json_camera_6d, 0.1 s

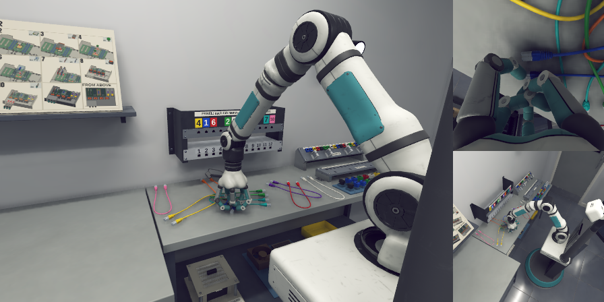R 24 210 859, 1 98 19, 97 -5 22, 22, tips 0 -19 133, -15 4 115, 11 15 133, -11 15 133, 20 7 90. Base. Camera 1308, 2 -96 -27
{"arm": {"position": [0.024, 0.210, 0.859], "rotation": [-0.226, -0.182, 0.957, 0.974, -0.048, 0.221], "gripper": 0.022, "thumb": [0.000, -0.019, 0.133], "index": [-0.015, 0.004, 0.115], "middle": [0.011, 0.015, 0.133], "ring": [-0.011, 0.015, 0.133], "little": [0.020, 0.007, 0.090]}, "base": [0.000, 0.000, 0.000]}

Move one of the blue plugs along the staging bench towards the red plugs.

{"arm": {"position": [0.024, 0.216, 0.860], "rotation": [-0.227, -0.187, 0.956, 0.974, -0.043, 0.223], "gripper": 0.022, "thumb": [0.000, -0.019, 0.132], "index": [-0.019, 0.006, 0.107], "middle": [0.010, 0.015, 0.133], "ring": [-0.011, 0.015, 0.132], "little": [0.020, 0.006, 0.093]}, "base": [0.000, 0.000, 0.000]}
